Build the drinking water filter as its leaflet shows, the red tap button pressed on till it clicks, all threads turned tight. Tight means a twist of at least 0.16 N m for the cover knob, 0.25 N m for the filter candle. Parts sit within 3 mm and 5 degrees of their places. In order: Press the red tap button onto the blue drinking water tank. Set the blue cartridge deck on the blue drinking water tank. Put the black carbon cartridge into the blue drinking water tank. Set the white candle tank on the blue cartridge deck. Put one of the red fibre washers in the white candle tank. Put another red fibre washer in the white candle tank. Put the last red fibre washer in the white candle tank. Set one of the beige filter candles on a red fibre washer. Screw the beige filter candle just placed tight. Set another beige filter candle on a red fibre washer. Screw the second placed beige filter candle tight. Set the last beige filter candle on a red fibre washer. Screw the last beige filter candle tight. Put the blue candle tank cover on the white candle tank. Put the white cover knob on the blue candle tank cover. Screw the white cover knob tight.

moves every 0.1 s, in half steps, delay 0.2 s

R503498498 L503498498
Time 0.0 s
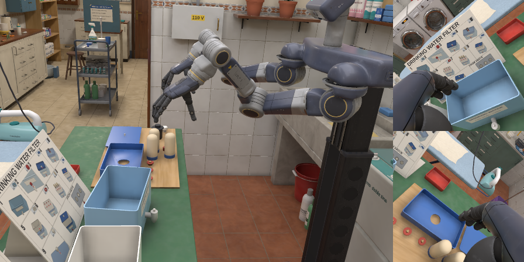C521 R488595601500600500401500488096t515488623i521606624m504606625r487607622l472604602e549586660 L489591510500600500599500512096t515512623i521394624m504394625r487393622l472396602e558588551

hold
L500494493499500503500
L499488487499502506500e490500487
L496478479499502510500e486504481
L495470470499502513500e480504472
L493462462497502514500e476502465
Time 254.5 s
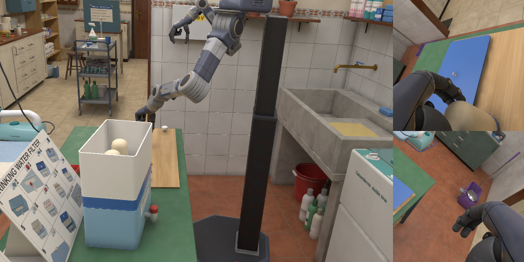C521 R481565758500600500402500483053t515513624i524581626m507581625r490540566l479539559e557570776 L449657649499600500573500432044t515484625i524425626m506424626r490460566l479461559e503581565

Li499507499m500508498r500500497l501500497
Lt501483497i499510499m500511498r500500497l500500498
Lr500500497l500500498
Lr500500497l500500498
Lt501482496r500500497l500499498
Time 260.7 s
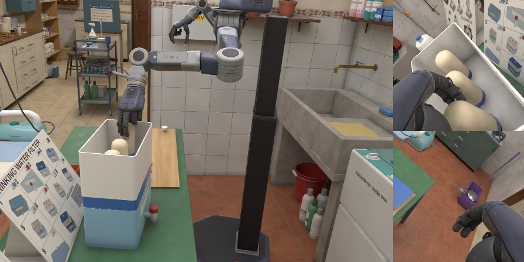C521 R481565757500600500402500483053t515513624i524581626m507581625r490540566l479539559e557570776 L449608520500600500511500599042t515483624i524426625m506425626r490457556l478458551e531553539

L503510501
L503506501
hold
hold
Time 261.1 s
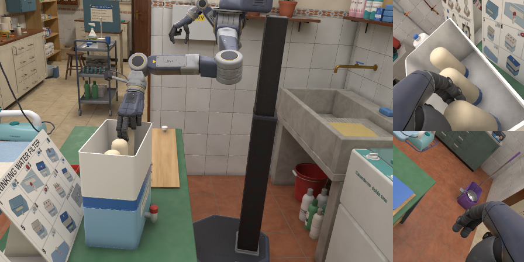C521 R481565757500600500402500483053t515513624i524581626m507581625r490540566l479539559e557570776 L449612520500600500511500599042t516483624i525425625m506425625r490457556l478458551e531555540

hold
L503500498500540500500e536486494
L502500499500580500500
L503500501498594501500e577472495
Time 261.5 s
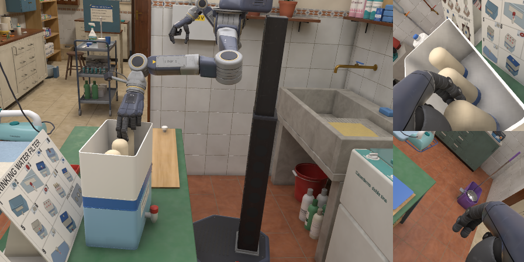C521 R481565757500600500401500483053t515513624i524581626m507581625r490540566l479539559e557570776 L448612520500600500515500599042t516483624i525425625m506425625r490457556l478458551e531556540

L503500501499594503500
L501500502501584502500e541444491
L501500502500574500500e515424486
L501498502500562500500e500430488
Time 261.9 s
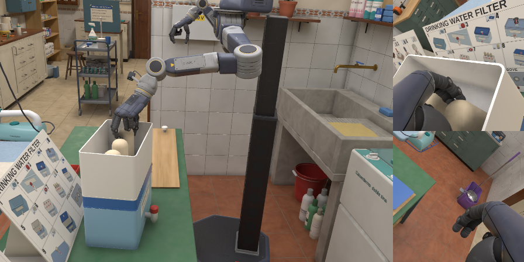C521 R481565757500600500402500483053t515513624i524581626m507581625r490540566l479539559e557570776 L449612520500600500574500567042t517482624i525425625m506425625r490457556l478458551e545550539

L500498500499534503500e499458494
hold
L501498502501502502500
hold
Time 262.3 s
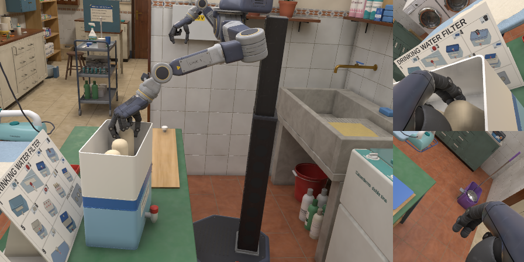C521 R481565757500600500402500483053t515513624i524581626m507581625r490540566l479539559e557570776 L448612520500600499593500538042t517483624i525425625m506425625r490457556l478458551e547536536

hold
Lt499487498i499505499m500507498
L501500502500498500500t500496500i500502500m500502500
L503500501500494500500t500501500i500499500m500499500
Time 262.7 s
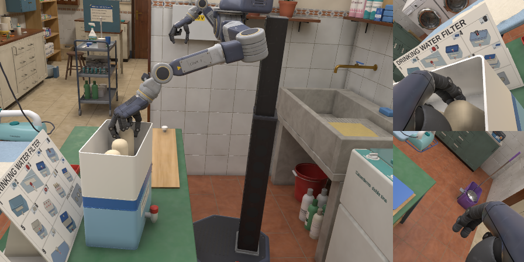C521 R481565757500600500402500483053t515513624i524581626m507581625r490540566l479539559e557570776 L448612520500600500593500537042t517483624i525425625m506425625r490457556l478458551e547536536

L503500501500488500500t500502500i500497500m500498500
L503500501500466500500t501503500i500496500m500497500e497520502
L503500501500442500500t501504500i500496500m500495500
L503500501500428500500t499503500i500497500r500502504l500501501
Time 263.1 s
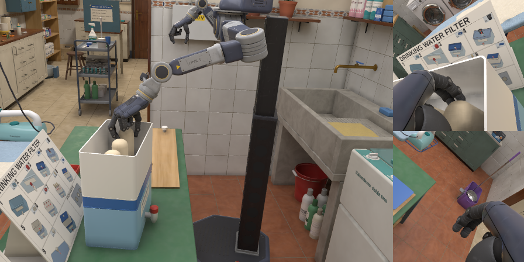C521 R481565757500600500402500483053t515513624i524581626m507581625r490540566l479539559e557570776 L448612520500600500589500545047t516485624i525423625m506423625r490457556l478458551e547536536

L503498501500414500500t499501500i499498500r500501504l501502505
L500496500500404500500t499500500r500502507l501501504e430532501
L500498500500400500500l500501503
L502500499499400498500t499500500r500501505l500501505e407522509
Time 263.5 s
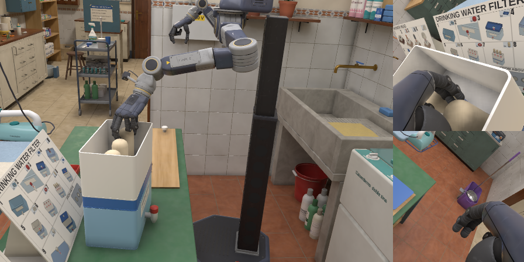C521 R481565757500600500401500483053t515513624i524581626m507581625r490540566l479539559e557570776 L449612520500600501557500582054t516488624i524420625m506419625r490459559l478460553e542544537

L503500501499400498500t499500500r500500502
L504498502499400498500r500500502l501500502e403518523
L505500504502402499500l501500501
L504498502502402499500e414510532
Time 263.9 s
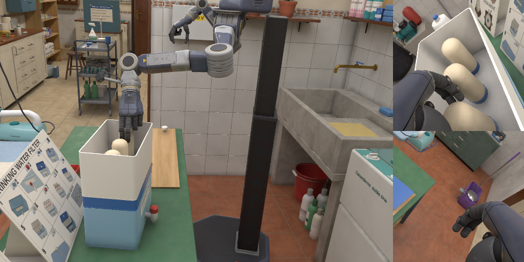C521 R481565757500600500402500483053t515513624i524581626m507581625r490540566l479539559e557570776 L448612519499600500476500597054t515488624i524419625m506419625r490460565l478461559e523550539

L504500502502400499500
L501500502502414499500t500494500i500506500m500506500
L502500503502450499500t500488500i500512500m500512500
Lt500488500i500511500m500512500
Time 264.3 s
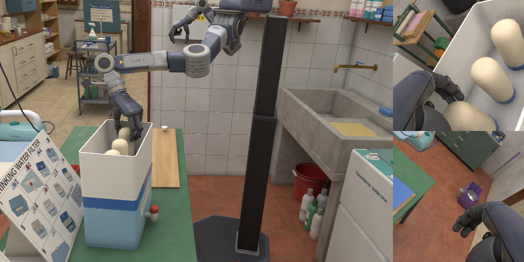C521 R481565757500600500401500483053t515513624i524581626m507581625r490540566l479539559e557570776 L448612519499600500416499555054t515488624i524419625m506419625r490460566l479461560e504553545

Lt500499500i500499500m500500499
L501498502498516501500t501492498i499501499m500502498r500500498l500499498
L501500502498554501500t502484496i499504498m500505497r500500497l500500497e538496478
L503498501500586500500t501484497i499507499m500507498r500500497l501500497
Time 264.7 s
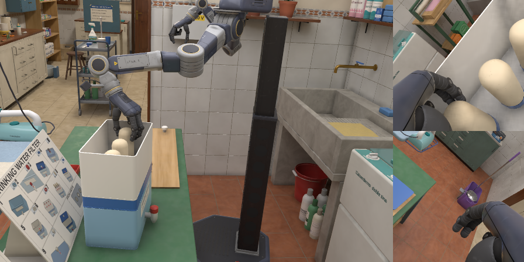C521 R481565757500600500402500483053t515513624i524581626m507581625r490540566l479539559e557570776 L449612519500600500409500542044t515484625i524425626m506424626r490460566l479461560e499553548

L504496500500600500500t500484497i499510499m500510498r500500497l501499497e579490465
L503498498500602500500r500500497l501499498
L502498499500600500500r500500497l500500498e586480472
L503498501500600500500t500483497r500500497l500500498
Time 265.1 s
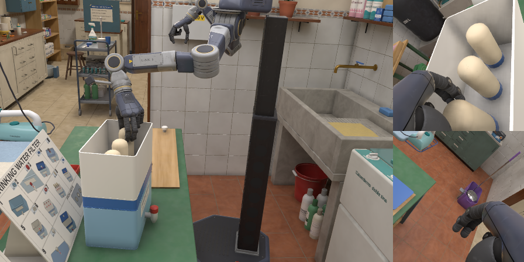C521 R481565757500600500402500483053t515513624i524581626m507581625r490540566l479539559e557570776 L448612520500600500446500584043t516481624i524424625m506423625r490460563l479461556e512552542

L503498501500600500500e594478484
L503498501501600502500r500499497l500499498e588472490
L503498501501600502500
L503498501499594503500e564460497
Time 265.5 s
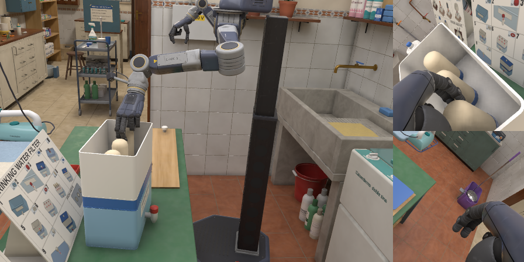C521 R481565757500600500402500483053t515513624i524581626m507581625r490540566l479539559e557570776 L448612520501600500529500596042t516482624i524425625m506424625r490460559l479460553e531548537

L503498501499578503500r499499499l500499499e533434493
L503498501501562502500e502420492
Re500500500 L503498501502554499500e485418495
L502498499501540502500t499483497r500499499e485442498
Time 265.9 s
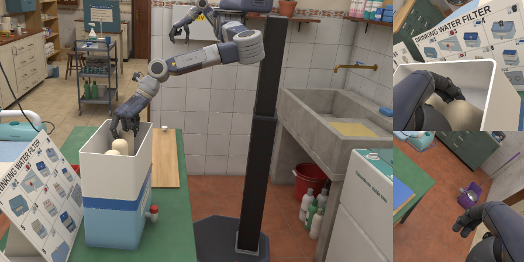C521 R481565757500600500402500483053t515513624i524581626m507581625r490540566l479539559e557570776 L448613520500600499582500558042t516482624i524425625m506424625r490459557l478459551e545538536

L501496497501518502500
hold
hold
hold
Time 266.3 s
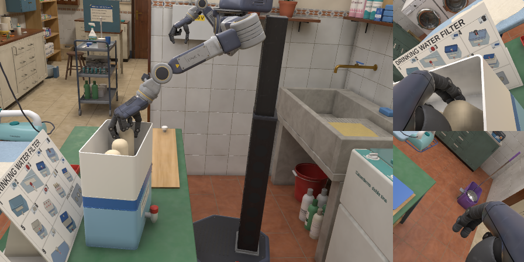C521 R481565757500600500401500483053t515513624i524581626m507581625r490540566l479539559e557570776 L448612520500600500593500537042t515482624i524425625m506424625r490458556l478458551e543525535

hold
Lt499487498i499506499m500507498
L502498499498498501500t500495500i500502500m500502500
L502498499498494501500t500501500i500499500m500499500
L503498501500488500500t500502500i500497500m500498500
L503500501502470499500t500502500i500496500m500496500e497508499
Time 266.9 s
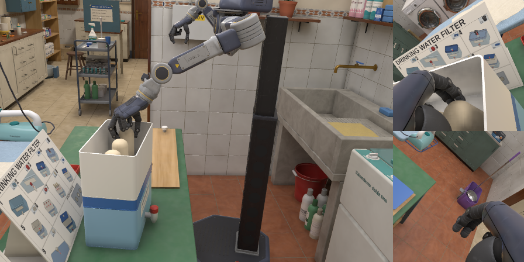C521 R481565757500600500402500483053t515513624i524581626m507581625r490540566l479539559e557570776 L448612520500600500593500537043t515483625i524425625m506424625r490458556l478458551e543526535

L503500501500452500500t500503500i500496500m500496500
L501498502500444500500t500503500i500496500r500500503l500500503
L501498502500430500500r500501504l500501503
L503498501500414500500i500499500r500502507l501502506e452538499
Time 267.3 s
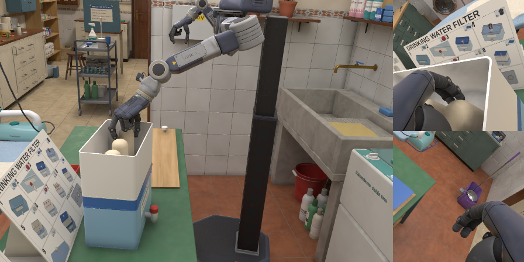C521 R481565757500600500402500483053t515513624i524581626m507581625r490540566l479539559e557570776 L449613520500600500582500557050t515486625i524421626m507420626r490458556l478458551e542527535

L500498500498404501500e430530501
L500500500500400500500r500501505l500500503
L501500502500400500500r500500502l500500502e407528513
L504500502502400499500r500500502
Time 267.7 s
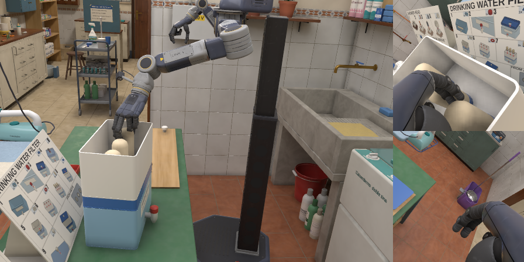C521 R481565757500600500401500483053t515513624i524581626m507581625r490540566l479539559e557570776 L448612519499600500534500594054t515488625i524419626m507419626r490460563l479460557e532535535

L504500502502400499500e410528526
L504502502502402499500l500501501
L504500502502402499500e418522535
L504500502502402499500t500499500i500501500m500501500
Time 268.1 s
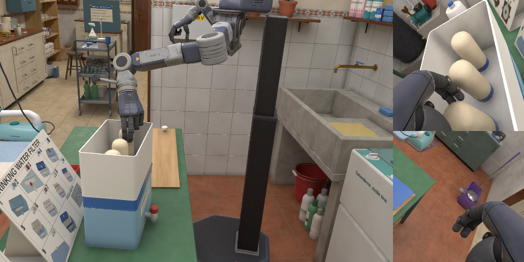C521 R481565757500600500402500483053t515513624i524581626m507581625r490540566l479539559e557570776 L448612519499600500468500595054t515488625i524419626m507419626r490460566l479460559e514541539

L502498503500428500500t500491500i500509500m500510500
L502500503500466500500t500488500i500512500m500513500
L503498501500492500500t500489500i500507500m500504500
L503498501500502500500t501496499i499501499m500502498r500500499
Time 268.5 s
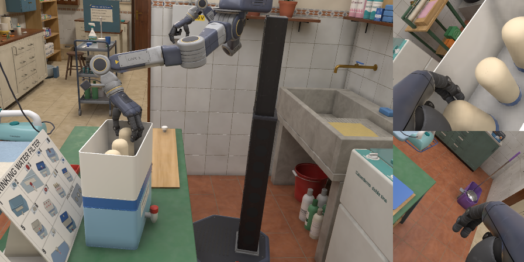C521 R481565757500600500401500483053t515513624i524581626m507581625r490540566l479539559e558570776 L448612520499600500411499546049t515486625i524421626m507422626r490460566l478461560e499546546

L500500500500530500500t502489497i499503498m499505497r500500497l501499498
L500500500500570500500t502483496i499507498m499508497e544482472
L503498501498594501500i499508499r500500497l501499497
L504496500500600500500t500484497i499510499m500510498r500500497
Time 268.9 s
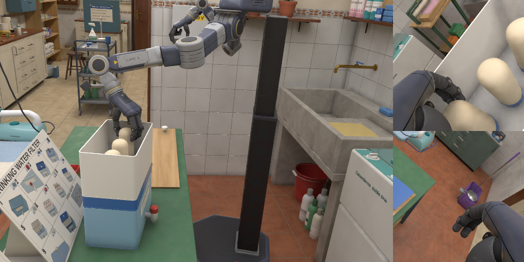C521 R481565757500600500401500483053t515513624i524581626m507581625r490540566l479539559e558570776 L448612520500600500413500550044t515483624i524424625m506424625r490460565l479461559e500546545

L504496500500600500500r500500497l500500498e578472470
L504498500498600501500r500500497l500500498
L503498501500600500500t499483497r500500497l500500498e589470480
L503498501500600500500
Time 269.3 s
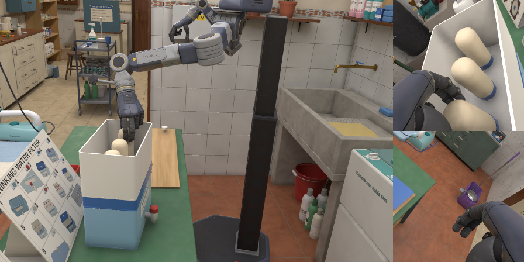C521 R481565757500600500402500483053t515513624i524581626m507581625r490540566l479539559e557570776 L448613520500600500470500595043t516482624i524425625m506425625r490460561l479460556e516540538

L503498501500600500500r500499498l500499498e587470493
L503498501501600502500e572462498
L503498501501586502500e547454499
L503498501501562502500t499483497r500499499l500499498e513440501
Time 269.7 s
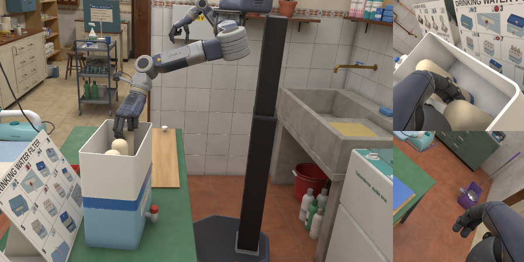C521 R481565757500600500402500483053t515513624i524581626m507581625r490540566l479539559e557570776 L448613520500600500536500593043t516482624i524425625m506425625r490460559l479460554e535534535

L503498501501546502500e492438503
L503498501500542500500
L502498499500540500500r499499499e488466503
L501496497501524502500e492476503
